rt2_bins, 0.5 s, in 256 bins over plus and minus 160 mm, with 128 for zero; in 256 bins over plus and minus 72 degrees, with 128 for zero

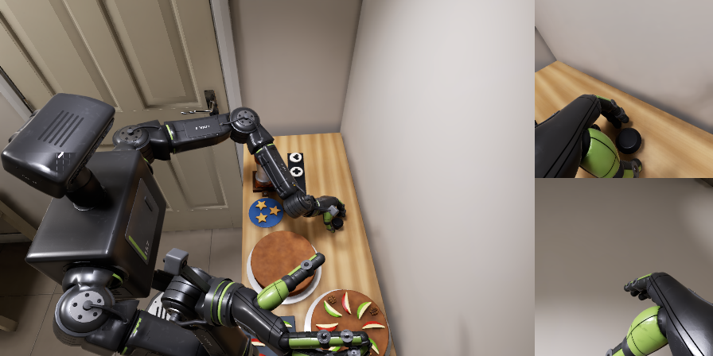R 487 -277 571, 94 30 17, 27 -94 20, 96, tips 15 -12 123, 21 106 124, 4 106 125, -13 107 122, -28 104 102. L 621 146 30, 36 -23 -90, -54 -84 0, 55, tips 15 -14 124, 23 -83 125, 6 -83 125, -10 -40 66, -21 -39 59. Base. Camera 416 -413 992, -2 62 -78, 100 -3 -5

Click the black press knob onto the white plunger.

0 128 128 128 128 128 128 0 128 128 128 128 128 128 128 128 128 128 128 128 128 128 128 128 128 128 128 128 128 101 128 132 128 129 127 128 128 126 128 128 128 129 128 128 129 128 128 128
